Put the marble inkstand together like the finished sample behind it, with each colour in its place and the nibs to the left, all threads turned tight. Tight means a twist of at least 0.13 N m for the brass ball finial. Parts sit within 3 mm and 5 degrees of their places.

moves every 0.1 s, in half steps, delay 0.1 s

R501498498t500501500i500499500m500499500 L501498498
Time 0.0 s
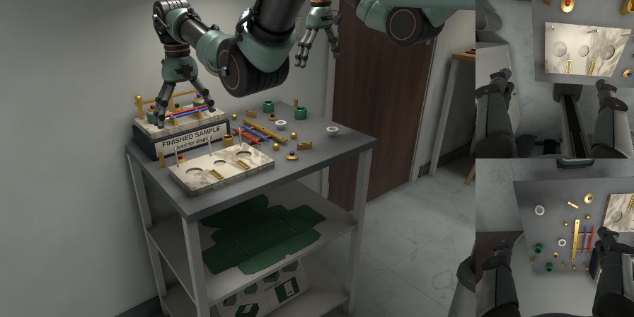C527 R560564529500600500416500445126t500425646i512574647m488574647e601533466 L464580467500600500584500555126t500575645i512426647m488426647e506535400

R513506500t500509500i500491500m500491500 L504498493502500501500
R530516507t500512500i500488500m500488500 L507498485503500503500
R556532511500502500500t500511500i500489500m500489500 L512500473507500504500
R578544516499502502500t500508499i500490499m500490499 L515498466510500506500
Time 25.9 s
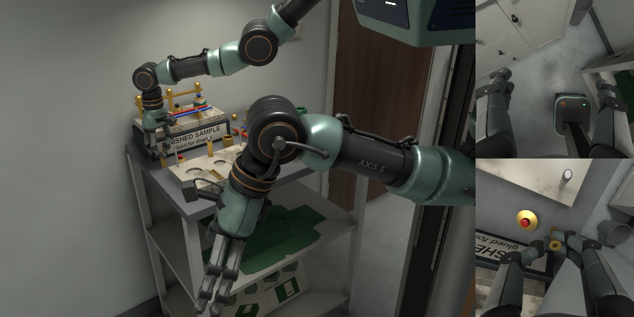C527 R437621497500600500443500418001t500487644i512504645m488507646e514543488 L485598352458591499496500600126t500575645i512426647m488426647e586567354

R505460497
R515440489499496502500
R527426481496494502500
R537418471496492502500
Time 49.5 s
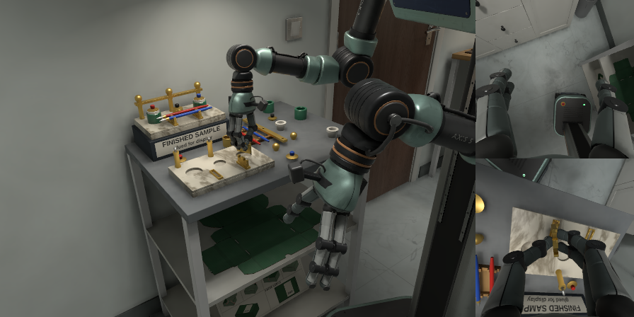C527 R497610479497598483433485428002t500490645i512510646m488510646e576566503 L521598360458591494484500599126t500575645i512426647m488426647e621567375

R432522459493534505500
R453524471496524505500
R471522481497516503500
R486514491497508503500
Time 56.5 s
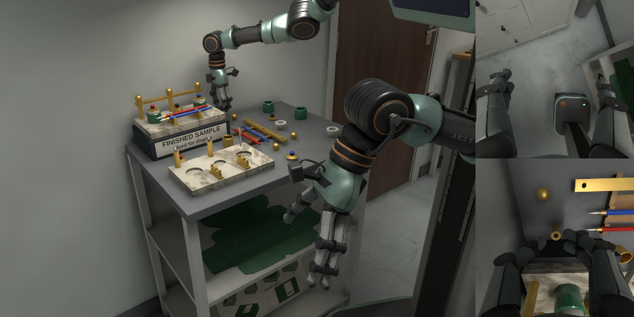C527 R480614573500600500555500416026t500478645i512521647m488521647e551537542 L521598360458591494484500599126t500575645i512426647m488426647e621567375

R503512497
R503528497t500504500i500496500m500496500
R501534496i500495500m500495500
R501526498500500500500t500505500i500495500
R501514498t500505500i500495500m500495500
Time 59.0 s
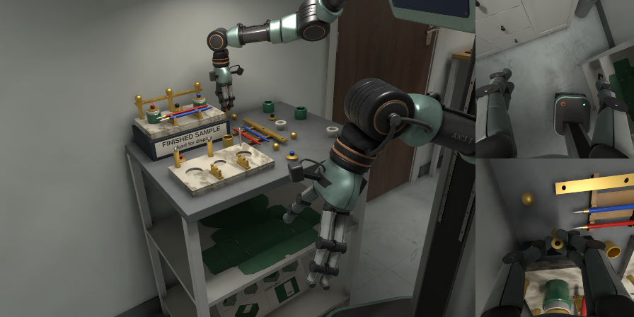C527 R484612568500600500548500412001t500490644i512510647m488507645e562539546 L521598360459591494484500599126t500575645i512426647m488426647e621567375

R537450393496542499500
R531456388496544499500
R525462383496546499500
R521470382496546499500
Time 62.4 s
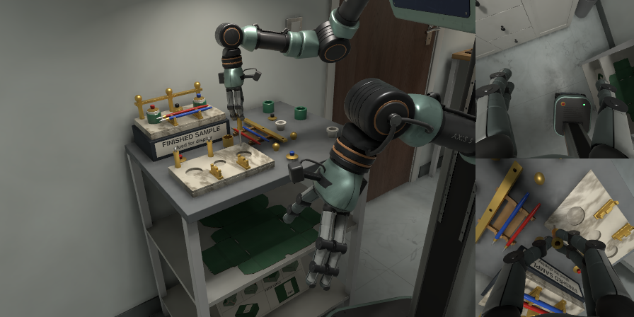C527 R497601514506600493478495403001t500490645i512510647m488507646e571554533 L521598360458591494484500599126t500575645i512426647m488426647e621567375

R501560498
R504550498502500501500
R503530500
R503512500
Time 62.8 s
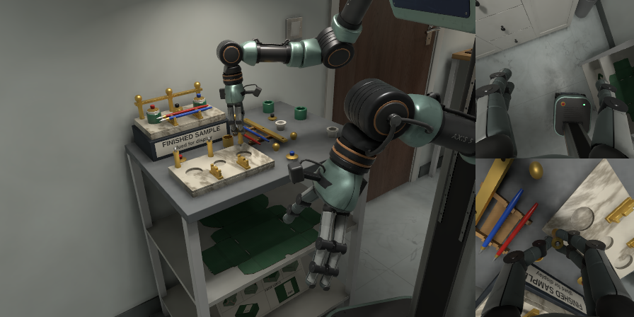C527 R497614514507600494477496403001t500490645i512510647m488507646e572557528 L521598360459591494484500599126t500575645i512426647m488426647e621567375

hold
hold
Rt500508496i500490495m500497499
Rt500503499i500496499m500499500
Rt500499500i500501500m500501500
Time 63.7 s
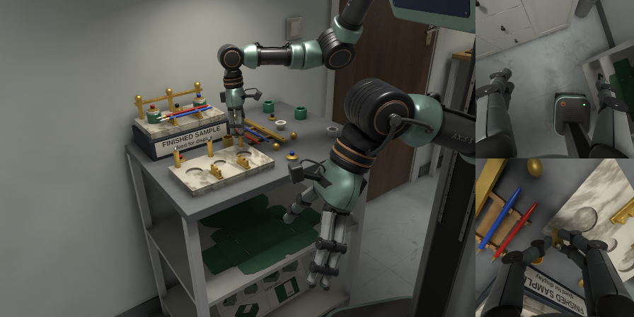C527 R497615514506600495478496403007t500488645i512513647m488509646e573558527 L521598360459591494484500599126t500575645i512426647m488426647e621567375

R503498497i500506499m500510500
Rm500509500
Ri500501500m500503501
R500496500m500499500
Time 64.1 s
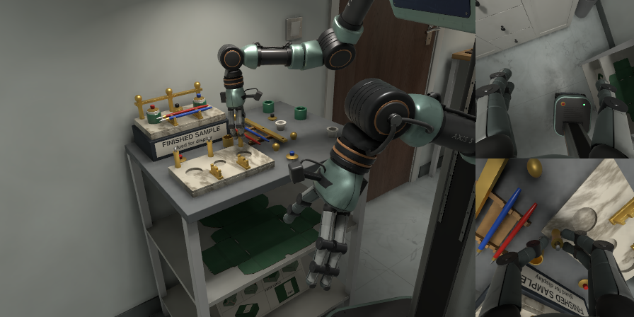C527 R497615514506600495478496403020t500482645i512518646m488519646e573558527 L521598360458591494484500599126t500575645i512426647m488426647e621567375

R502480501m500498500
R502462501m500498500
R503448503500504500500
R505444509502510501500
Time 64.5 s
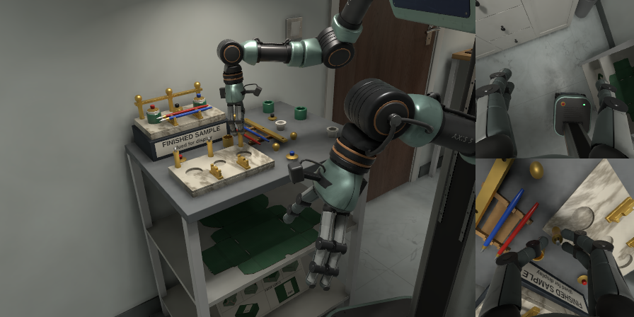C527 R497611514506600495477496403020t500481645i512518646m488518646e572557528 L521598360458591494484500599126t500575645i512426647m488426647e621567375

R509458523502520501500
R516478537503530503500
R521502549503540503500
R528522560503548503500
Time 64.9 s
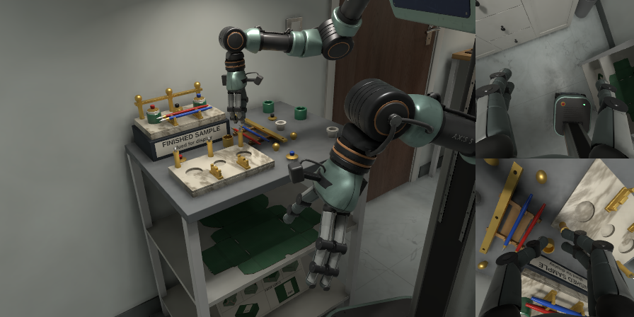C527 R499604520504600496462498408020t500481645i512518646m488518646e574553536 L521598360458591494484500599126t500575645i512426647m488426647e621567375

R532538571505556504500
R532548574505560504500
R532552571506558502500
R528548560504550501500
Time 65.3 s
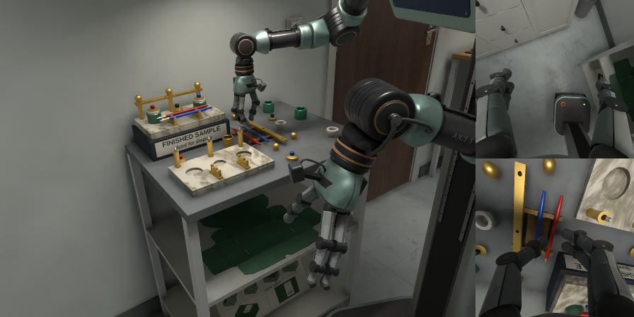C527 R505613535501600498429499430020t500481645i512518646m488518646e581545548 L521598360458591494484500599126t500575645i512426647m488426647e621567375

R521540541504534501500
R515532526504522501500
R508518512502512501500
hold
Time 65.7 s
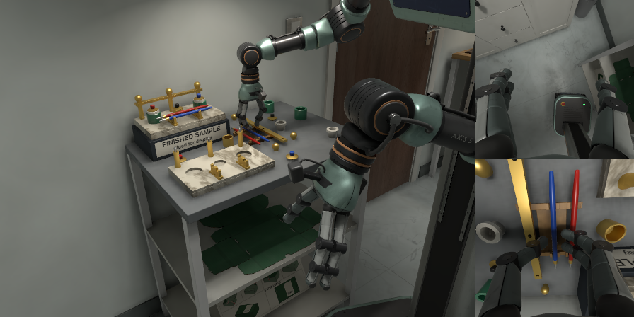C527 R508621543500600500415500447020t500481645i512518646m488518646e585543550 L521598360459591494484500599126t500575645i512426647m488426647e621567375

R503498500
hold
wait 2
R503510497
R503522497t500502500i500498500m500498500
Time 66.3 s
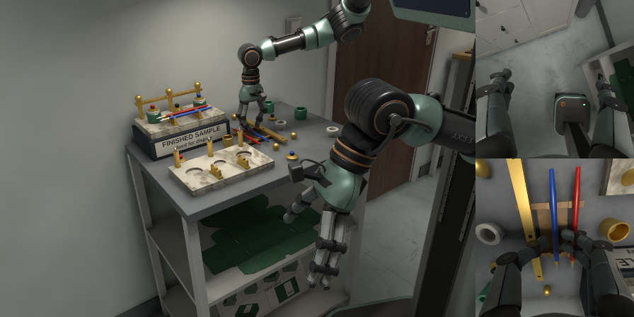C527 R508621543500600500415500448020t500481645i512518646m488518646e585543550 L521598360458591494484500599126t500575645i512426647m488426647e621567375

R501526498t500503499
R501522498500498500500t500503500i500498500m500497500
R501512498t500504500i500496500m500496500
Ri500496500m500496500
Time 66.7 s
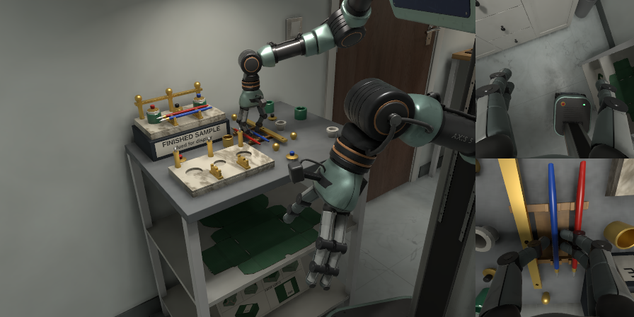C527 R508627543500600500415500447015t500484645i512516646m488516646e585546547 L521598360458591494484500599126t500575645i512426647m488426647e621567375

Rt500504500i500496500m500495500
Rt500504500i500496500m500495500
Rt500504500i500496500m500495500
Rt500499500i500495500m500501500
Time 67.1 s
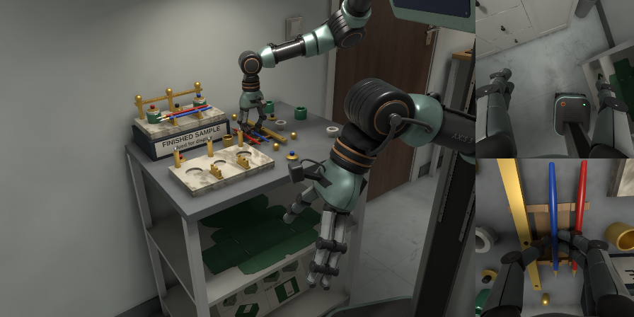C527 R508627543500600500415500447007t500487646i512512647m488511647e585547546 L521598360458591494484500599126t500575645i512426647m488426647e621567375

Rt500503499i500498499m500498499
Rt500506497i500497498m500495498
Rt500510496i500495497m500493497
hold
hold
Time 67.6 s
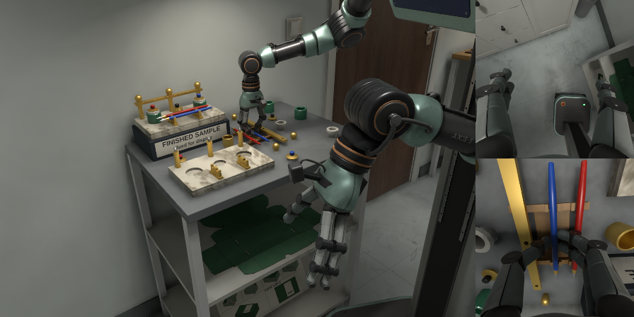C527 R508627543500600500415500447007t500488645i512511646m488511647e585547546 L521598360458591494484500599126t500575645i512426647m488426647e621567375

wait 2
R501494498
R501478496
R502458488500496500500
R503442469500484500500
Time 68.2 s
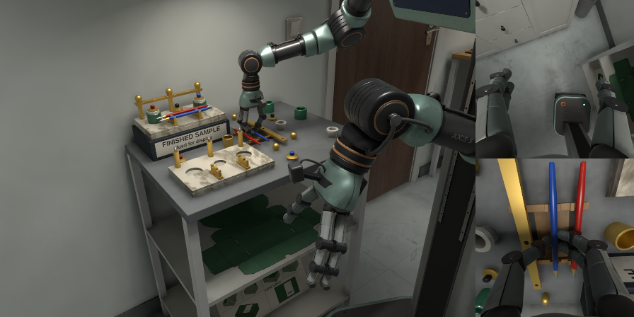C527 R508626542500600500415500447006t500488645i512511646m488511646e585546547 L521598360458591494484500599126t500575645i512426647m488426647e621567375

R502434444500472500500
R501430418500458500500
R498432402500448500500
R492442394500438500500
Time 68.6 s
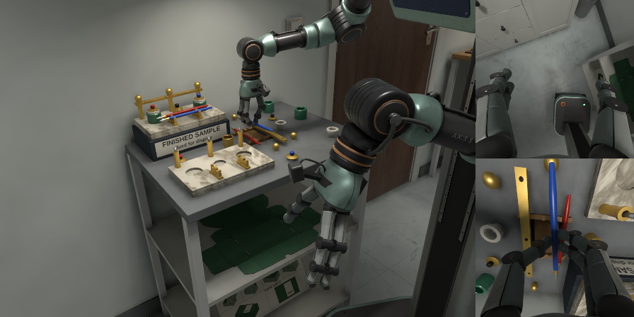C527 R508613533500600500426500433006t500488645i512511646m488511646e585545549 L521598360458591494484500599126t500575645i512426647m488426647e621567375

R484456395500432500500
R477474397500430500500
R471490398500428500500
R470506399500430500500
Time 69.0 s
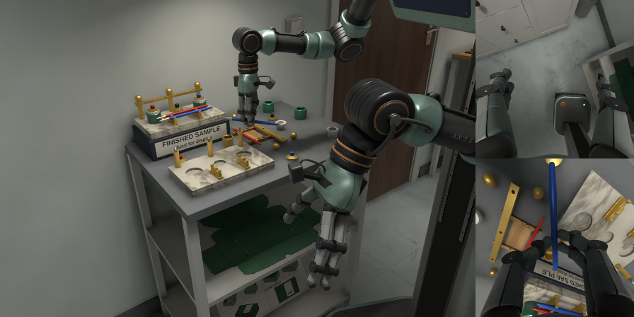C527 R505604511499600500464500407006t500488645i512511646m488511646e581557533 L521598360459591494484500599126t500575645i512426647m488426647e621567375

R468516395500430500500
R465522392500428500500
R464526397500430500500
R466528406500438500500
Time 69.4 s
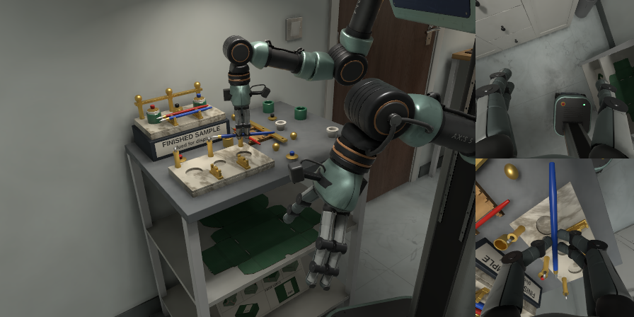C527 R499606493500600500506500400006t500488645i512511646m488511646e575565504 L521598360458591494484500599126t500575645i512426647m488426647e621567375

R470528417500446500500
R479526441500460503500
R487524463500474503500
R496516483
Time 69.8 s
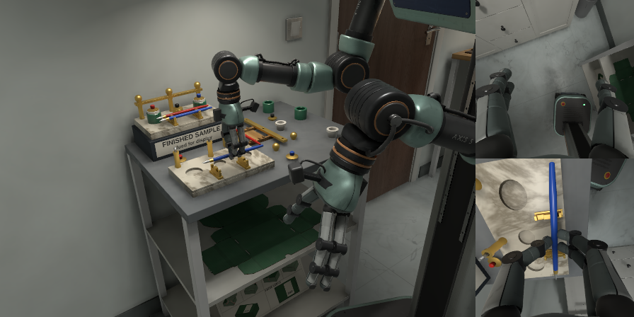C527 R492612474501600500546499411006t500488645i512511646m488511646e570565486 L521598360459591494484500599126t500575645i512426647m488426647e621567375

R500504497500496500500
hold
R502498501
hold
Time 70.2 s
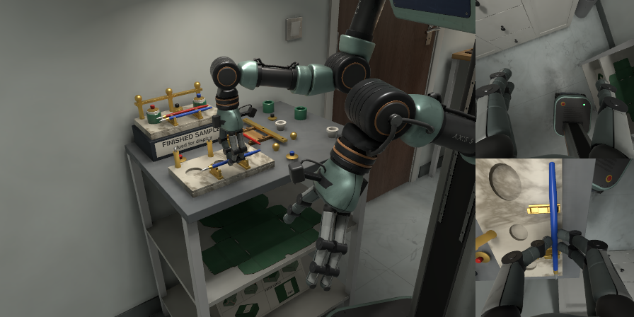C527 R491615471500600500553500415006t500488645i512511646m488511646e569564484 L521598360458591494484500599126t500575645i512426647m488426647e621567375

hold
R502504501500498500500
R502508501
R502510501500498500500
R502510501
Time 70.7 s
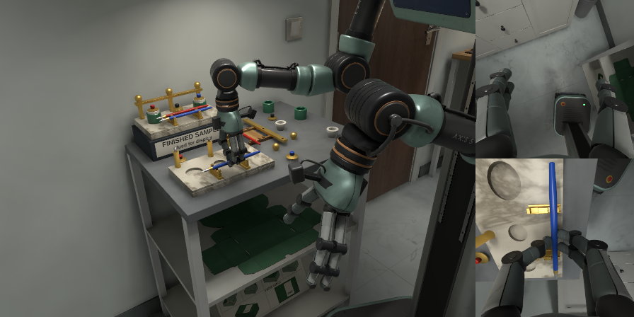C527 R491616471500600500554500416006t500488645i512511646m488511646e569564484 L521598360458591494484500599126t500575645i512426647m488426647e621567375

R502510501
R502510501
hold
hold
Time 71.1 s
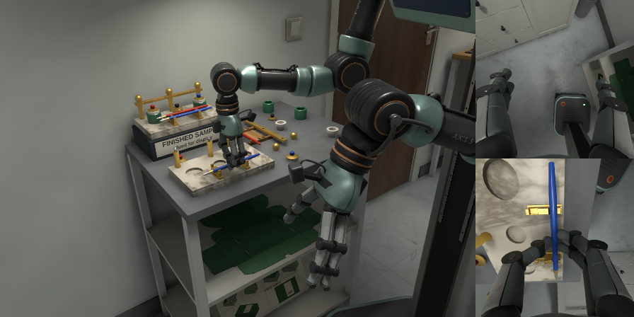C527 R491619471500600500555500416006t500488645i512511646m488511646e569565484 L521598360458591494484500599126t500575645i512426647m488426647e621567375

hold
R504498501
hold
R504498501
Rt500506498i500496499m500496499
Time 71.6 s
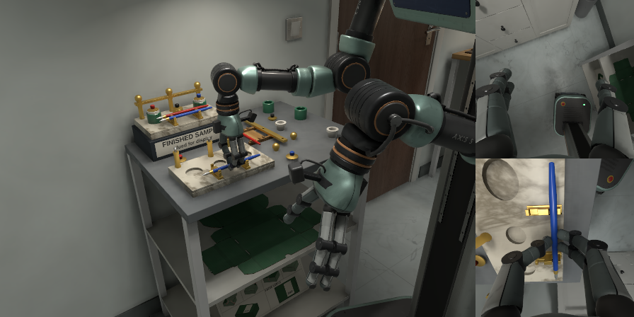C527 R491619471500600500555500416006t500488645i512511646m488511646e569565485 L521598360458591494484500599126t500575645i512426647m488426647e621567375

Rt500502499i500499499m500498499
Rt500499500i500501500m500501500
Rt500498500i500502500m500502500
Rt500497500i500503500m500503500
hold
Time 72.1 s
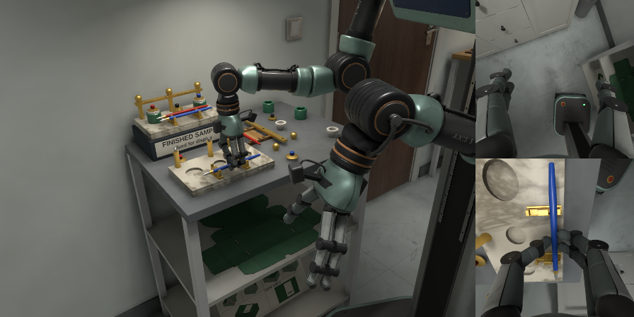C527 R491619471500600500555500416010t500486645i512513646m488512647e569565485 L521598360458591494484500599126t500575645i512426647m488426647e621567375

hold
Rt500499500m500502500
R502496501t500496500i500504500m500505500
R505480504t500492500i500508500m500509500
R508462509500504500500
R517460527500516500500
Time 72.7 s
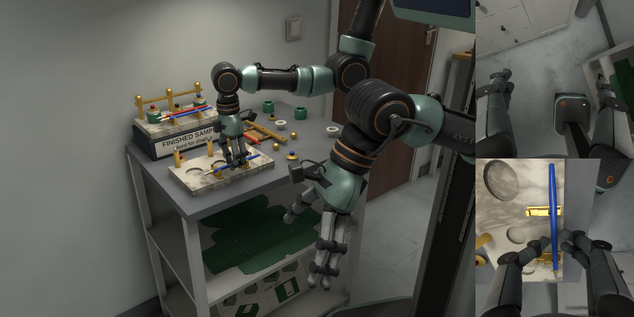C527 R491618471500600500555500416017t500483645i512516646m488516646e569565485 L521598360458591494484500599126t500575645i512426647m488426647e621567375

R525468547500528500500
R536482575500542500500t500499500
R544492597500552500500
R550504615500562500500
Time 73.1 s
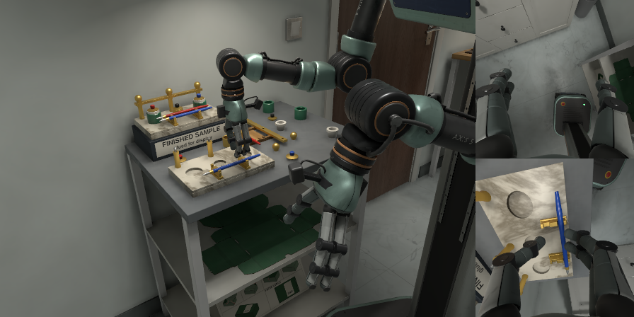C527 R495611480500600500539500408029t500476645i512522646m488523647e573566493 L521598360458591494484500599126t500575645i512426647m488426647e621567375

R552508622500566500500
R552510625500568500500
R549510625500570500500
R545512621500572500500
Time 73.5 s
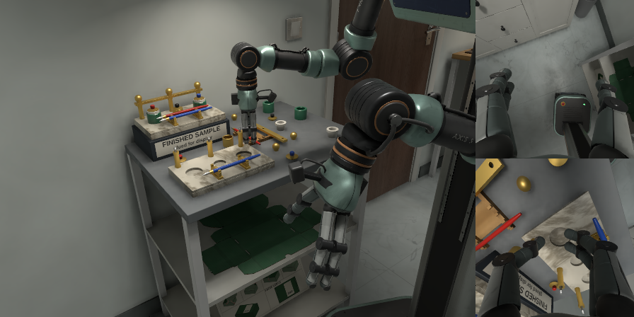C527 R505613504500600500495500400030t500476645i512523646m488523647e583562521 L521598360458591494484500599126t500575645i512426647m488426647e621567375

R537512612500570500500
R533514611500572500500
R528514604500570500500
R524514599502566501500
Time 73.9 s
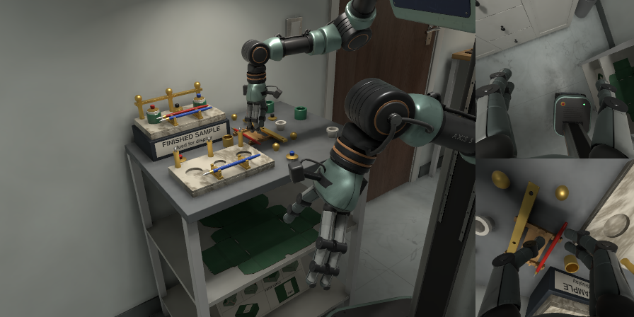C527 R513616528500600500448500415030t500476645i512523646m488523647e589546547 L521598360458591494484500599126t500575645i512426647m488426647e621567375

R521516588502558501500
R517518564500542500500
R512518542500528500500
R507512519502514501500
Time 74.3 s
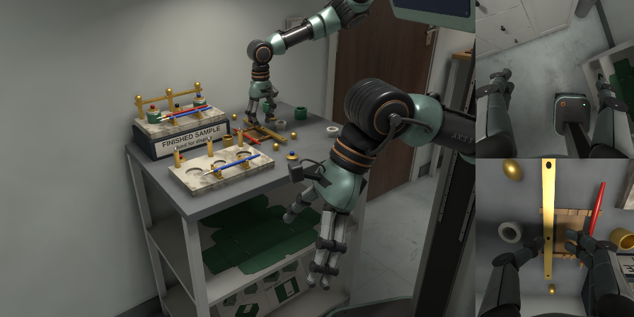C527 R517620546500600500418500442030t500476645i512523646m488523647e590534558 L521598360458591494484500599126t500575645i512426647m488426647e621567375

R503504505502506501500
hold
hold
hold
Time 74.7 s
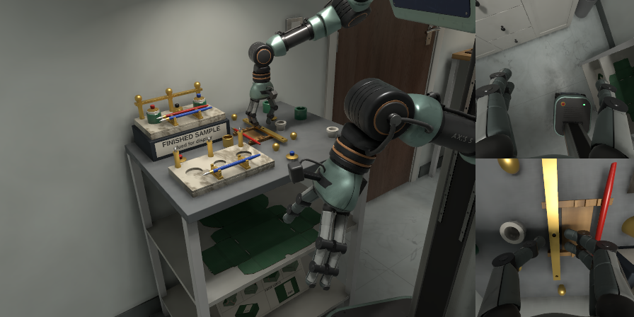C527 R517622549500600500415500448030t500476645i512523646m488523647e591534559 L521598360458591494484500599126t500575645i512426647m488426647e621567375

hold
R503508497
R503520497t500503500i500497500m500496500
R504526498t500506498i500497499m500496499
R504522498t500503500i500498500m500497500
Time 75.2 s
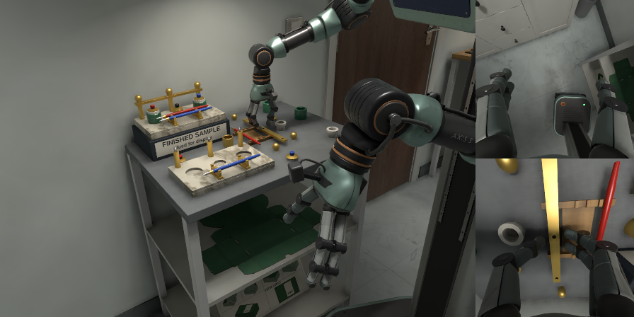C527 R517624549500600500415500448029t500476645i512522646m488523647e591536557 L521598360458591494484500599126t500575645i512426647m488426647e621567375

Rt500504500i500496500m500495500
R501502498t500503501i500497501
Rt500504500i500496500m500496500
Rt500504500i500496500m500495500
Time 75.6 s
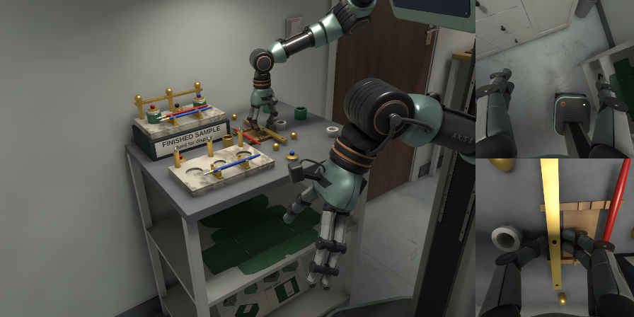C527 R518627549500600500415500448020t500481645i512518646m488517646e591539555 L521598360459591494484500599126t500575645i512426647m488426647e621567375

Rt500499500i500495500m500495500
Rt500499500m500500501
Rt500501500i500501500m500499500
Rt500512496i500494498m500492497
Rt500522490i500487494m500484493
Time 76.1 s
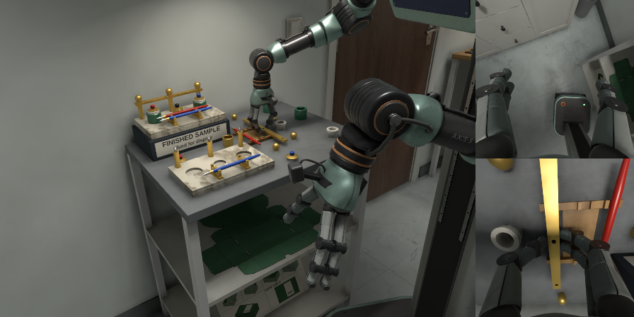C527 R517627548500600500415500448017t500481646i512515647m488515647e591539555 L521598360458591494484500599126t500575645i512426647m488426647e621567375

Rt500527486i500480491m500479490
Rt500525487
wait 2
R501492498
R501476496500498500500
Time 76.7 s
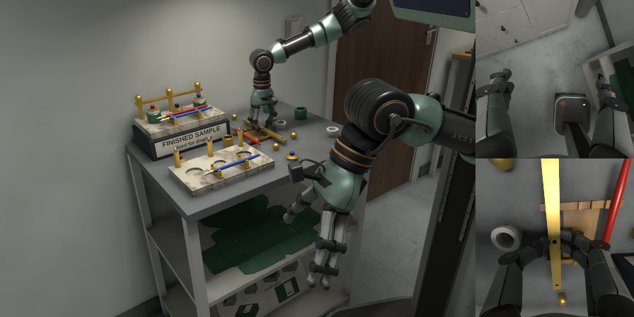C527 R518627549500600500415500448012t500485645i512514646m488514646e591539555 L521598360458591494484500599126t500575645i512426647m488426647e621567375

R498456490500496500500
R492436472499488502500
R486422452499480502500
R477412428499468502500
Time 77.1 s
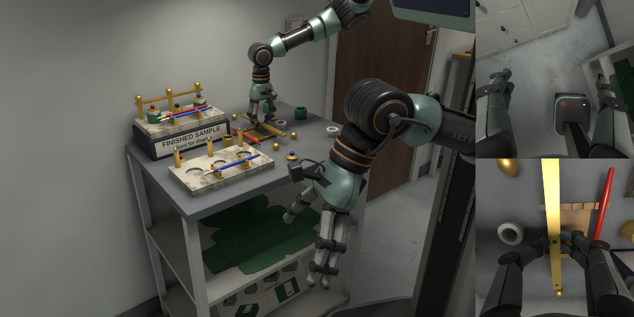C527 R517622548500600500416500446012t500485645i512514646m488514646e591534558 L521598360459591494484500599126t500575645i512426647m488426647e621567375

R468414416500458500500
R460428414499446502500
R456452422497438500500
R450474429497432500500
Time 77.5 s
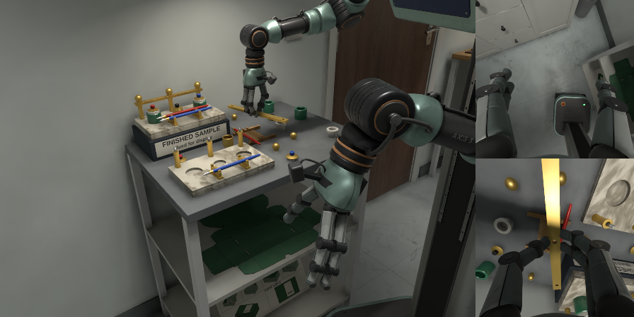C527 R510604531499600499436499423012t500485645i512514646m488514646e586536557 L521598360459591494484500599126t500575645i512426647m488426647e621567375

R443488434500430500500
R433496434500426500500
R427498434499426502500
R423500436499428502500
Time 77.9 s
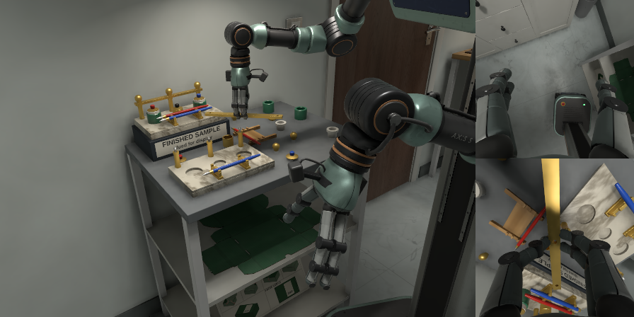C527 R498601518500600498480498402012t500485645i512514646m488514646e575553537 L521598360458591494484500599126t500575645i512426647m488426647e621567375

R422502437499428502500
R425506440500430500500
R431508445500436500500
R449512458499452502500
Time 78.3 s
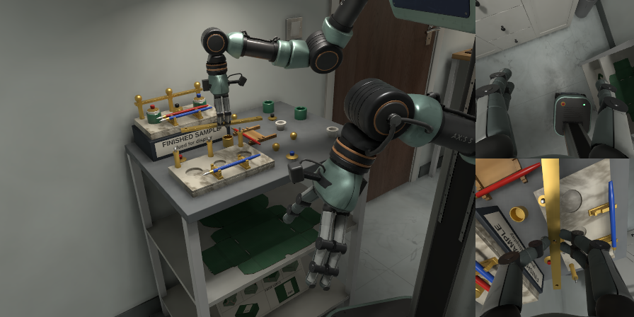C527 R482603505501600497529497404012t500485645i512514646m488514646e559558516 L521598360459591494484500599126t500575645i512426647m488426647e621567375

R466514472499466502500
R486510488499482502500
hold
hold
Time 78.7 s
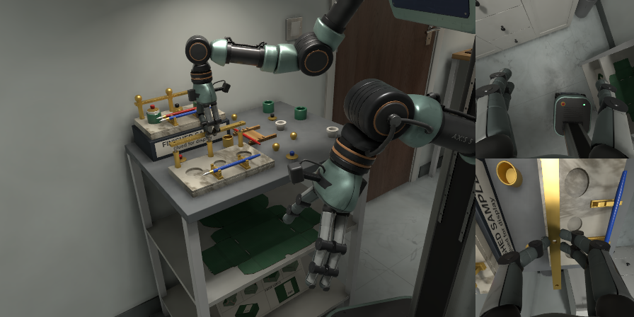C527 R474606498503600497552496415012t500485645i512514646m488514646e552556507 L521598360459591494484500599126t500575645i512426647m488426647e621567375

R503496500502502501500
hold
hold
R502498501
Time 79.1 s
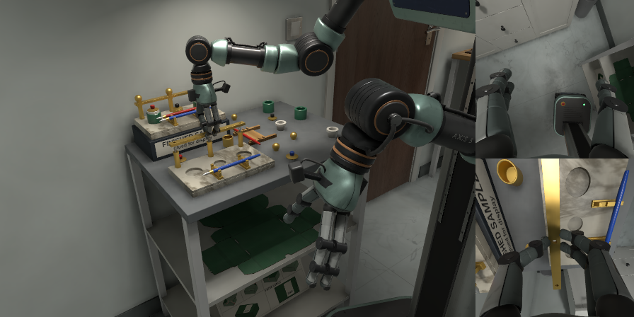C527 R474606498502600497553496415012t500485645i512514646m488514646e552556507 L521598360458591494484500599126t500575645i512426647m488426647e621567375

R502500501
R502502501
R502502501
R503502500
